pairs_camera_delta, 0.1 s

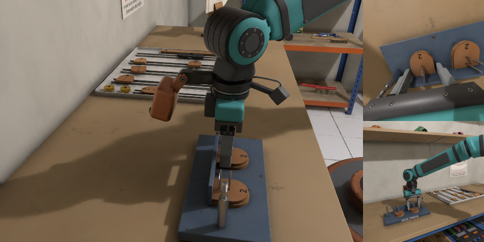R 88 56 657, 0 87 49, -16 48 -86, 64. Camera 1213, 1 -87 -48

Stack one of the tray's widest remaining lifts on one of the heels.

position x=+0 y=-40 z=-19 rotation rx=-0.1 ry=-0.3 rz=+0.0
